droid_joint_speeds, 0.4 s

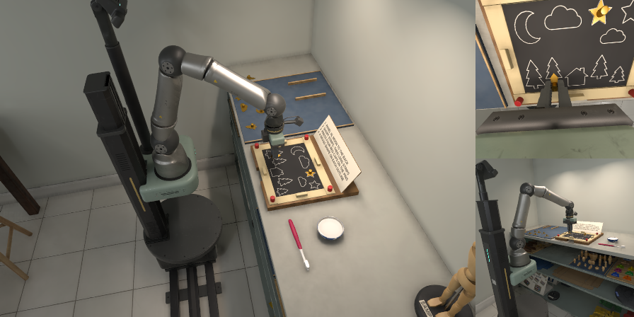R joints 18 12 -9 105 2 63 -27, 452 -196 70, 0 0 -100, 0 -100 0, 11. Torso joints 280. Base. Camera 232 -1123 1010, 6 70 -71, 98 -16 -8

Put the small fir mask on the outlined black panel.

[0.35, 0.27, -0.13, -0.35, 0.09, 0.09, -0.50, 1.00, 0.000, 0.000, 0.000, 0.000]
